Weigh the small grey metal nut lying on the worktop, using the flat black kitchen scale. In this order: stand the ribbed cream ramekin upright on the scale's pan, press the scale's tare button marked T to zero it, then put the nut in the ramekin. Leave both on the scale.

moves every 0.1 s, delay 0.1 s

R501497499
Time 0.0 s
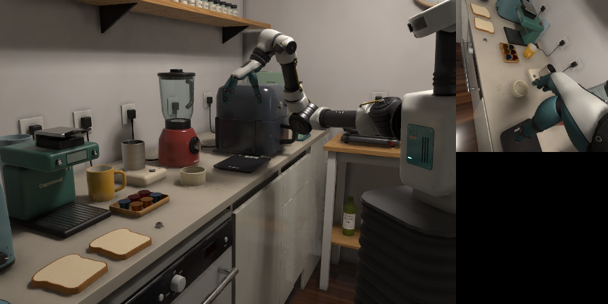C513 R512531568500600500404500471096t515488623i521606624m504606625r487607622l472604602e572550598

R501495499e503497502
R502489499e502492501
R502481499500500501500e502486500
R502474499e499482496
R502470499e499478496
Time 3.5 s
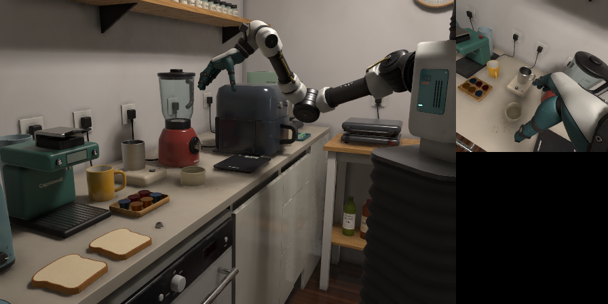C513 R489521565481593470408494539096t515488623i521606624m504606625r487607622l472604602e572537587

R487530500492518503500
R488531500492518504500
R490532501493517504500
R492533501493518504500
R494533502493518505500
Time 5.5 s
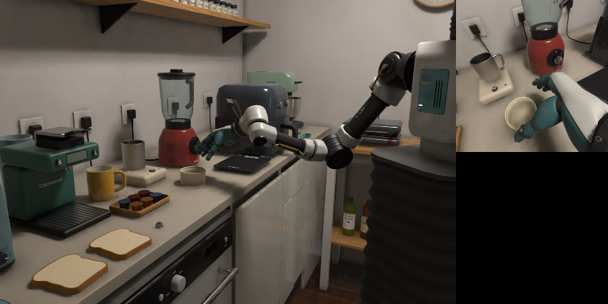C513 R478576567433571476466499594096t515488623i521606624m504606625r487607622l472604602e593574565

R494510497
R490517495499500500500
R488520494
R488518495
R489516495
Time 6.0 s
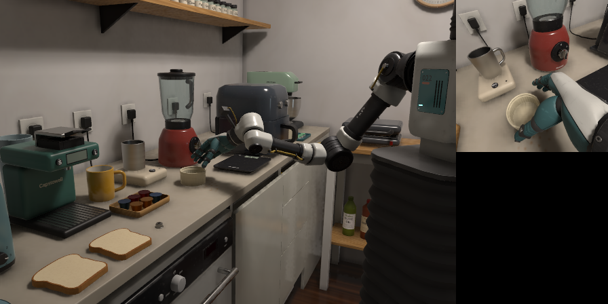C513 R473584565434571475466500594096t515488623i521606624m504606625r487607622l472604602e591576560

R490514495
R491513495
R493511495
R495508496
R497505498
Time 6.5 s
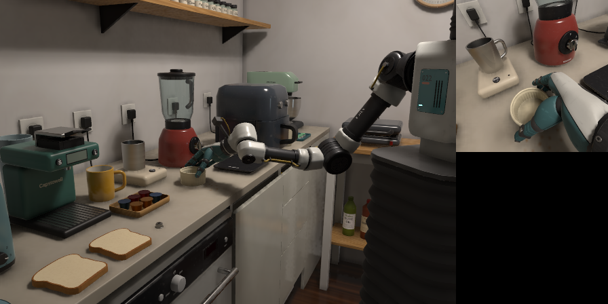C513 R468591564434571475466500594096t515488623i521606624m504606625r487607622l472604602e588576554

R499500499
hold
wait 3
R502497499
R502496499
hold
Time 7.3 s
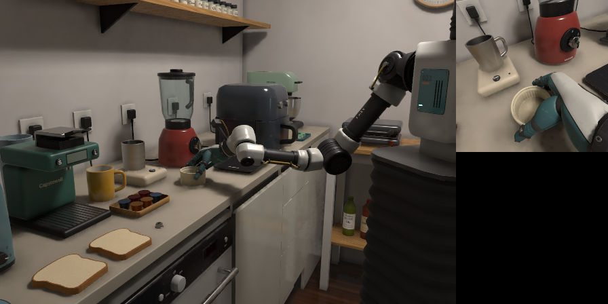C513 R468592563433570476466500594096t515488623i521606624m504606625r487607622l472604602e588576554

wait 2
Rt500505501i500495501m500495500r500495500l500497502
hold
Ri500493501m500495500r500495500l500497502
Rt500506500i500494500m500495500r500495500l500496502
Rt500506500i500495500m500495500r500495500
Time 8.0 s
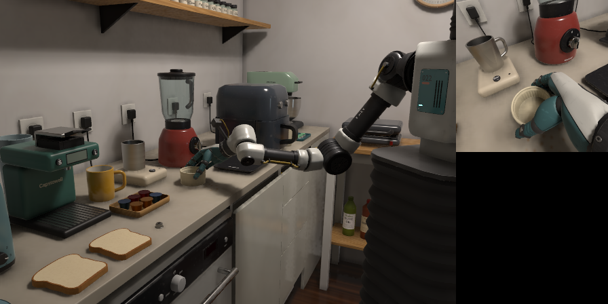C513 R468591563433570476466500594090t515494624i521598626m504600625r488600622l472600604e588576554

Rt500506500i500501500m500495500r500495500l500497501
Rt500500501m500495500r500495500l500499501
Rt500503501i500498500m500499500r500494500l500498501
Rt500513501i500492501m500498500l500495502
Rt501522500i500489501m500496500r500498500
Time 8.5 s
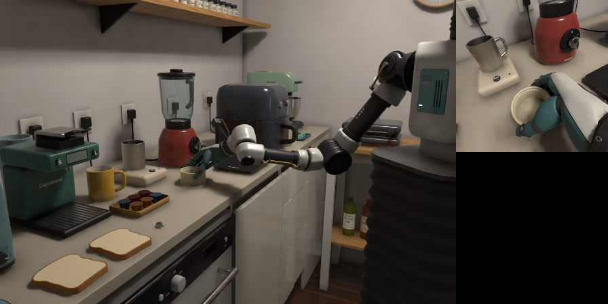C513 R468591563433570476466500594084t515497625i521596625m504597625r488593622l472596607e588576554

R502494500t501526500i500488501m500494500r500497500
R502483500500502500500m500493500
R505471503500505500500t500523500i499487501r500495500
R514465512500510500500
R524470523500513500500
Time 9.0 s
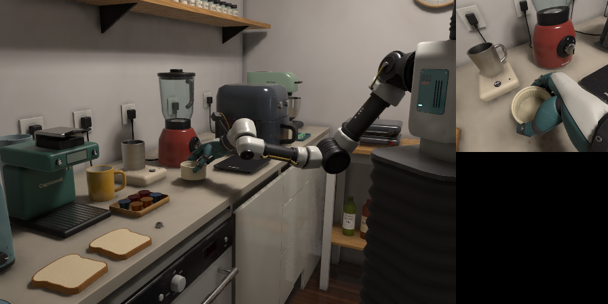C513 R470583565432571480472501596082t515500624i521596625m504597625r487593621l472593608e587575555

R532481532500516500500
R537490537500516500500
R539495539500517500500
R539495540501517500500
R538495540501517500500
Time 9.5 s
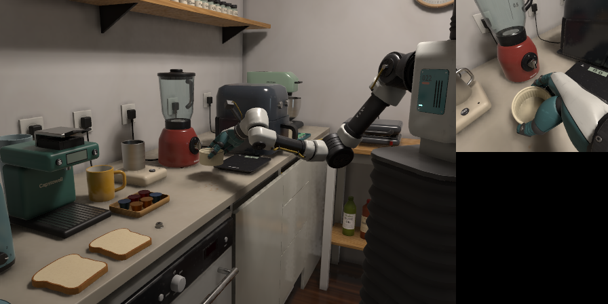C513 R487578584429570499500501600082t515500624i520596625m504597625r487593621l472593608e596573571

R538496540500517500500
R538496539500517500500
R537497538500517499500
R534501536500516499500
R528507529500514499500
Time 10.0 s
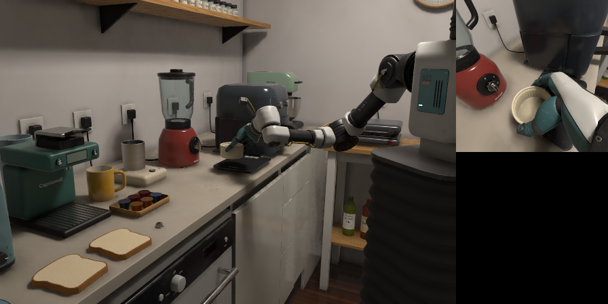C513 R506578603432570519527501596082t515500624i520596625m503597625r487593621l472593608e606561592

R518513517500510499500
R508514506500506500500t499523500i500487501m501493500
R501509500
R500502499501501500500
hold
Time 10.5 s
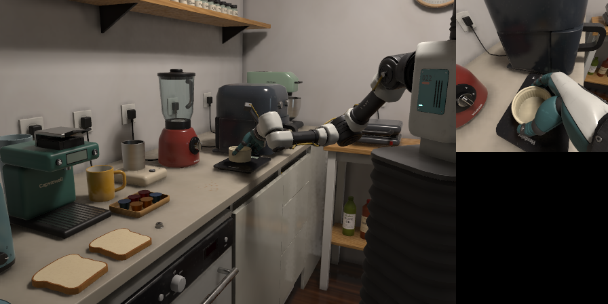C513 R510583608434570526537501593081t514500624i521595625m504597625r487594621l472593608e609561593

hold
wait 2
R500498498
R499498498
hold
hold
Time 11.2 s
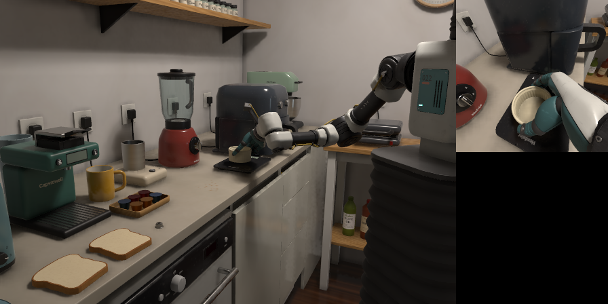C513 R510583608434571526537500593081t514500624i521595625m504597625r487594621l472593608e609562592

hold
R499504499
R498510498
R498511498
R499506498
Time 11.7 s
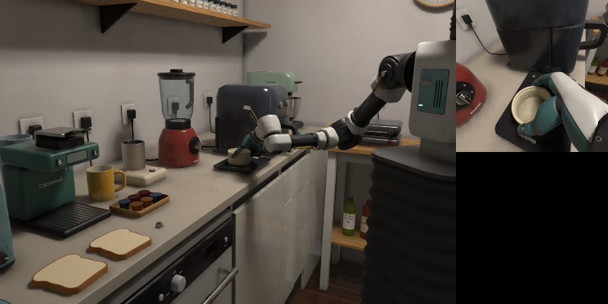C513 R510586608434571526537500593081t514500624i521595625m504597625r487594621l472593608e609563590

R500502499
R501500499
hold
hold
hold
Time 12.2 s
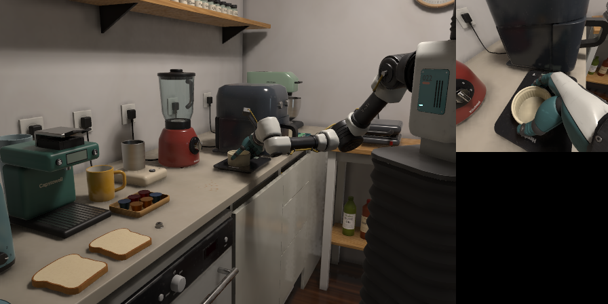C513 R510587608434570526537500593081t515500624i521595625m504597625r487594621l472593608e609565589

R500500499t500511501i500494501m500496500r500497500
Rt500501500i500500501m500500501r500500501
Rt500498500i500502500m500502500r500502500l500502499
Rt500496500i500504500m500504500r500505500
Rt500491499i500508499m500510499r500510500l500510496
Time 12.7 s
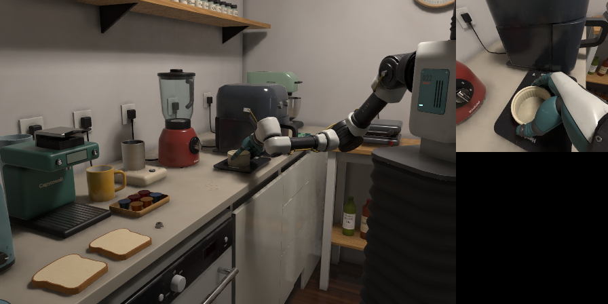C513 R510588608434571526537500593087t515496624i521598625m504599625r487596621l472594607e609565588

Rt500490498i500508499m500508500r500508500l500510495
Rt500493499r500506500
Rr500504500l500503498
Rt500500501
hold
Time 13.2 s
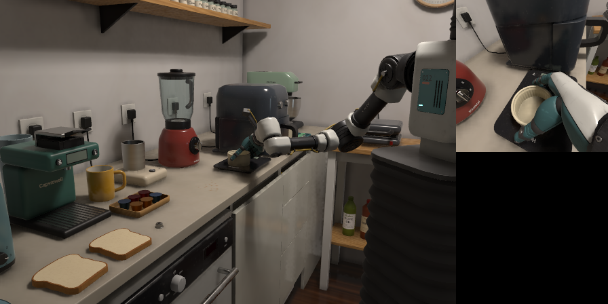C513 R510588608434571526537500593096t515487623i521606624m504607625r487607622l472601604e609565588

hold
hold
hold
hold
hold
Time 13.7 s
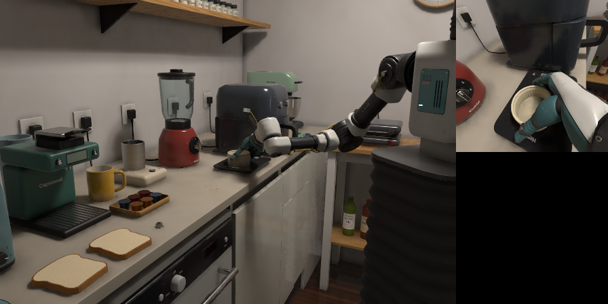C513 R510588608434571526537500593096t515488622i521606624m504607625r487607622l472602604e609565588

hold
R502492499
R504482498
R507471501500501498500
R508464509502501496500
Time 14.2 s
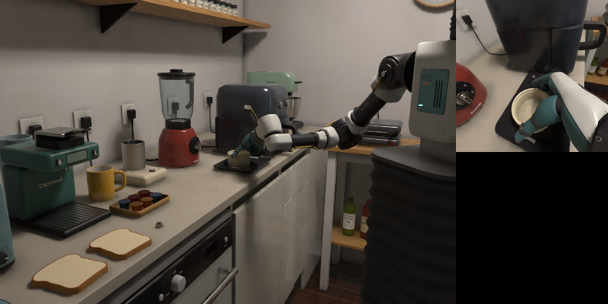C513 R511582608435571526538500593096t515488623i521606624m504607625r487607622l472602603e609561593

R507466521504501493500
R504477535507501489500
R501487544508501486500
R500494547508502485500
R499497538507502488500
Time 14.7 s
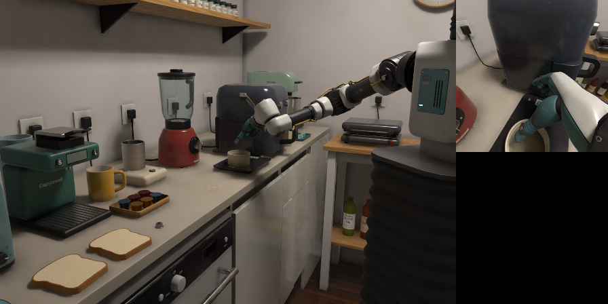C513 R514573626449579535538484591096t515488623i521606624m504607625r487607622l472602603e605531609

R500501526505501491500
R501503515504501494500
Rm500508498l500503498
Rm501511498r501508498l501504498
Rm501513497r501509497l501505497
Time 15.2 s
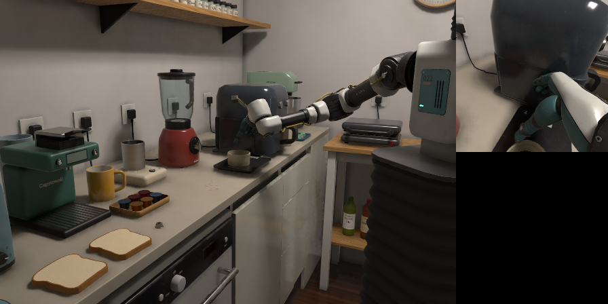C513 R513573631458581540538476589096t515488623i521606624m504597627r487600624l472598606e604541605

Rm501515497r501511497l501507496
Rm500517496r501512496
Rm500519496r500514495l500509495
Rm500521495r500515495l500509495
Rm500522495r500516494l499510494
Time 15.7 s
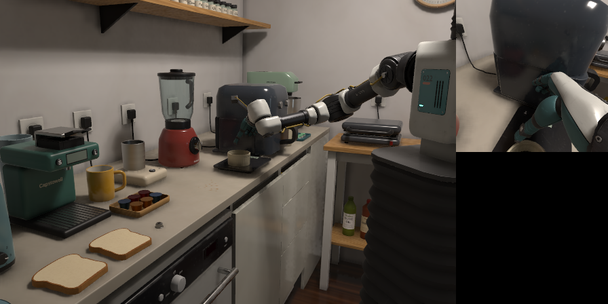C513 R513573631458581541539476589096t515488623i521606624m505599627r488601623l473599605e604541605

Rm499522494r500516494l499512493
Rm499523494r500517494l499513492
Rm499523493r500517494l498513492
Rm499523493r500517494l499511493
Rm499523492r500517494l499511493
Rt500498500m500504499r500503499l500501500
Rt516508502i500507497m500505499r500503499
Rt548538497i502517492m500517497r500504499l499503499
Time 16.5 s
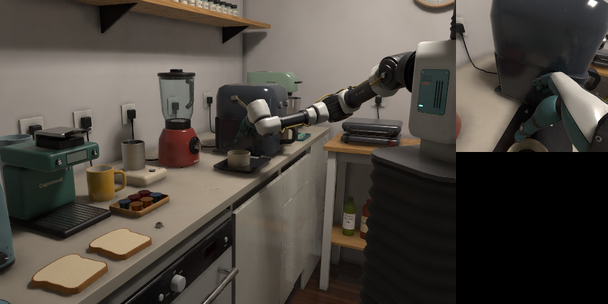C513 R513573631457581541539476589096t516488623i521606624m504599627r488602623l472600604e604541605

Rt560569480i504531480m500543487r497528489l496509495
Rt540589460i505534477m500552479r496535484l492518488
Rt500581455i505532477m500549476r495540477l491521483
R504499504500500500500t480551470i504526480m501542475r496535478l490518483
Rt480523488i504524479m503541472r496533476l492514485
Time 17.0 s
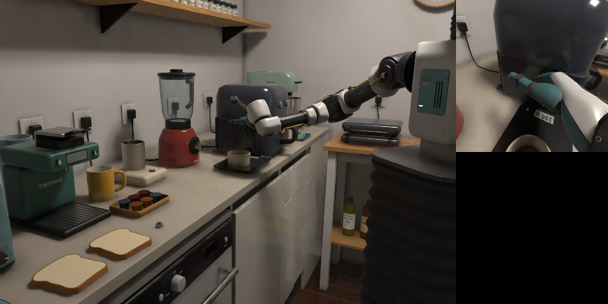C513 R511574628456581538537478590016t574589582i524622616m502618626r486616619l467612597e604543604

Rt488508497i503523477m503539470r496531475l493510487
Rt493504499m503537467r495529473l495507490
Ri502520476m504538463r494530471l496506491
R505497503500500500500i501518477m504538461r493529468l497505492
Ri501516478m505538457r493530466l499504495
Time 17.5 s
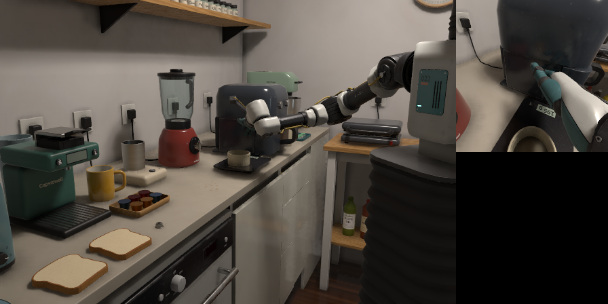C513 R510575626455582535536481591014t556603576i527635606m503630623r486627614l459623585e603544603

Ri500513480m504536456r492527466l501502497
R511493511t500500499i499508485m504531457r492523468l501501499
R506493505504503498500r491523467l501499502
R501492498504505498500i498506488l501498503
R496492492503507497500i498502494r492520469
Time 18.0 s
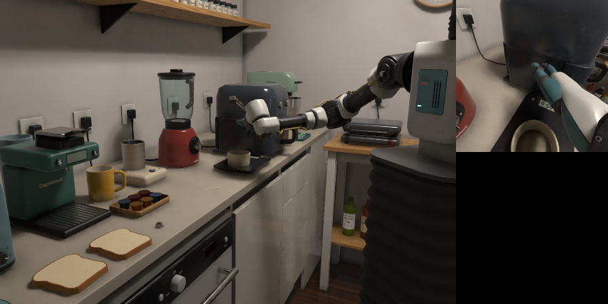C513 R508576623454583531536485592028t555604575i528649586m506645612r483642601l459625583e601552597

R493492488503509495500t501500500i499496508m500523464r494516473
R492493490503511493500i500491514m499517470
R493495493503514493500i501494511r497504490
R492496495503515493500i500496506m498508482r503493513
R491498496503514493500i500499502m496501497r505488522
